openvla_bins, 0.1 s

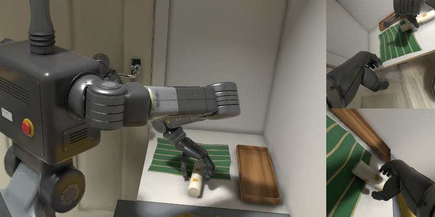R 116 228 1360, 4 98 21, 97 2 -25, 65, tips 15 7 124, 21 87 126, 4 86 126, -12 87 122, -27 90 109. L -132 23 1507, -5 90 43, -98 2 -17, 55, tips 15 -12 124, 21 -82 126, 4 -82 125, -12 -83 122, -28 -85 109. Base. Camera 818, 5 -90 -43

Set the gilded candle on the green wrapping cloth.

128 130 128 128 128 128 174 128 128 128 128 128 128 128 128 128 128 128 128 128 128 128 128 128 128 128 128 128 148 128 128 128 128 128 128 128 128 128 128 128 128 128 128 128 128 128 128
